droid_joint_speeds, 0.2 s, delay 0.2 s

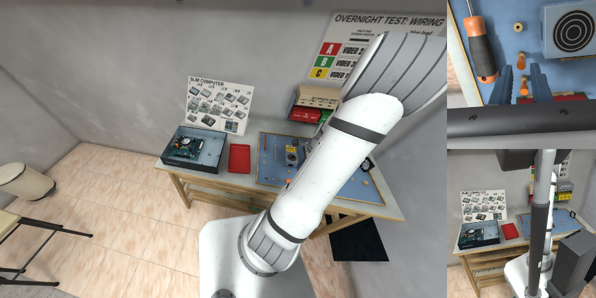R joints 45 21 126 0 34 -115, 352 -291 926, -1 0 -100, 94 -33 -1, 22. Torso joints 505. Base. Camera 0 141 1536, 64 -8 -76, -12 -99 0

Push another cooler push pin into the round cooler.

[-0.01, 0.07, 0.01, 0.00, -0.08, 0.01, 0.80, 0.000, 0.000, 0.000, 0.00]
